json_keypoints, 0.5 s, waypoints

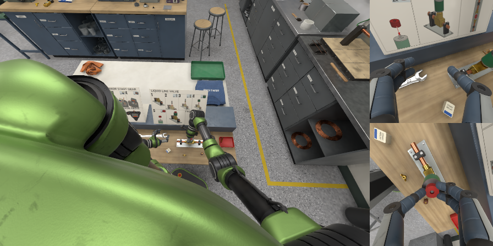R 393 147 930, 0 0 -100, 100 5 0, 19, tips 0 -19 145, 12 17 146, -12 17 146. L 318 345 931, 82 1 -58, 2 -100 0, 65, tips 0 42 145, 12 -41 147, -12 -40 146. Base. Head 29 63. Camera 88 32 1817, 40 22 -89, 48 -88 0
{"right": {"points": [393.0, 146.7, 1050.1, 373.6, 146.3, 930.1, 412.3, 148.1, 930.1], "thumb": [0.0, -18.9, 144.7], "index": [11.5, 17.1, 146.2], "middle": [-11.5, 16.7, 146.1]}, "left": {"points": [220.6, 343.2, 1000.5, 319.2, 302.3, 931.2, 317.7, 387.3, 931.1], "thumb": [0.0, 41.5, 145.1], "index": [11.5, -40.9, 146.8], "middle": [-11.5, -40.5, 146.3]}, "base": [0.0, 0.0, 0.000], "head": [0.497, 1.101]}

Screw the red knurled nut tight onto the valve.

{"right": {"points": [392.5, 148.4, 1051.1, 385.9, 157.7, 931.1, 400.8, 139.1, 931.2], "thumb": [0.0, -7.7, 140.7], "index": [11.5, 6.6, 143.2], "middle": [-11.5, 7.3, 143.1]}, "left": {"points": [220.3, 343.2, 1000.6, 319.0, 301.8, 931.3, 317.5, 387.7, 931.1], "thumb": [0.0, 41.7, 144.9], "index": [11.5, -41.4, 146.8], "middle": [-11.5, -40.8, 146.4]}}
